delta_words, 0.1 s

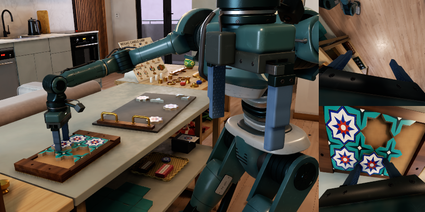R -349 437 1030, 0 100 0, -6 0 -100, 66. L 100 140 382, 0 100 0, 36 0 -93, 110. Base. Camera 479, -1 29 96, 100 3 0

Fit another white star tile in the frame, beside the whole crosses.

R down 2 close 6 L right 0 B500500500
